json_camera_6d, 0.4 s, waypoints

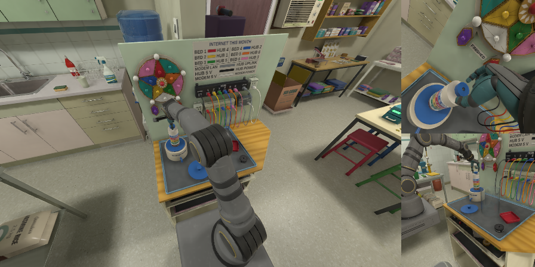R -165 -50 770, -3 70 71, -21 -70 68, 27, tips 12 13 105, 13 68 106, 5 37 61. Base. Head -18 44. Camera 765, 0 -72 -69
{"arm": {"position": [-0.165, -0.050, 0.770], "rotation": [-0.977, 0.129, -0.167, -0.209, -0.700, 0.683], "gripper": 0.027, "thumb": [0.012, 0.013, 0.105], "index": [0.013, 0.068, 0.106], "middle": [0.005, 0.037, 0.061]}, "base": [0.000, 0.000, 0.000], "head": [-0.315, 0.768]}

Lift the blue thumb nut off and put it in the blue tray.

{"arm": {"position": [-0.167, -0.042, 0.771], "rotation": [-0.844, -0.373, 0.386, 0.536, -0.590, 0.603], "gripper": 0.016, "thumb": [0.012, 0.020, 0.105], "index": [0.013, 0.060, 0.106], "middle": [0.005, 0.036, 0.063]}, "base": [0.000, 0.000, 0.000], "head": [-0.313, 0.768]}
